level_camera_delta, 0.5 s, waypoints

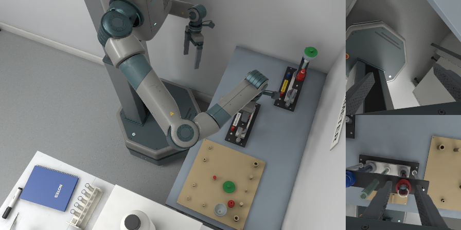R 238 1327 659, 0 100 0, -41 0 -91, 50. L 6 1472 1060, -13 92 -36, 38 -29 -88, 128. Base. Camera 2309, -5 89 45, 100 6 0

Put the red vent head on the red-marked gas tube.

R489461450500490500486 L500500500 B500500500
